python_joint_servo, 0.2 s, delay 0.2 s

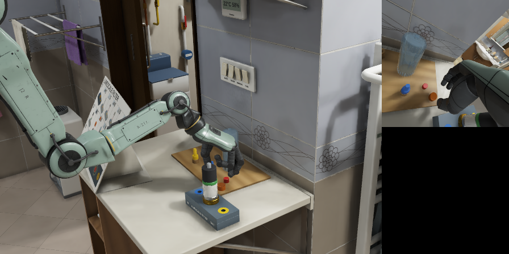R joints -5 12 93 -22 -75 38, 650 -14 80, 0 0 -100, 84 -55 -1, 37, tips 19 28 148, 31 84 150, 8 84 150, -13 48 80. Torso joints 788. Base. Camera 6 -1056 753, 43 81 -39, 87 -49 -7
arm.servo_j([-0.079, 0.202, 1.621, -0.387, -1.311, 0.663])
arm.gripper.move(0.037)
arm.move_thumb(0.019, 0.028, 0.148)
arm.move_index(0.031, 0.084, 0.150)
arm.move_middle(0.008, 0.084, 0.150)
arm.move_ring(-0.013, 0.048, 0.080)
torso.move(0.788)
base.move(0.000, 0.000, 0.000)

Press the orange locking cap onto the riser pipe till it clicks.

arm.servo_j([-0.106, 0.219, 1.535, -0.459, -1.304, 0.822])
arm.move_thumb(0.020, 0.028, 0.148)
arm.move_index(0.031, 0.085, 0.150)
arm.move_middle(0.008, 0.085, 0.150)
